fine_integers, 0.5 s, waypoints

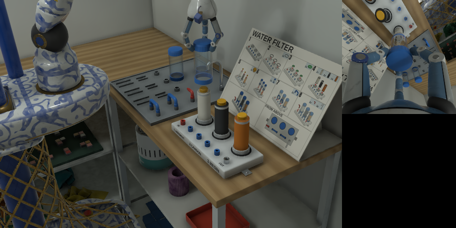R 463 -255 302, 0 1 -100, -37 93 1, 53, tips 0 -34 146, 30 17 146, -30 18 146. Base. Camera -135 -1278 782, 36 77 -52, 89 -45 -6
46309,-25511,30172,-5953,30808,201,5294,0,-3353,14611,3017,1705,14607,-3042,1776,14618,0,0,0

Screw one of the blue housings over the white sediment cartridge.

45865,-26233,22448,-6158,30784,151,3839,0,-1826,14099,1186,670,13879,-996,629,13791,-3,-4,0
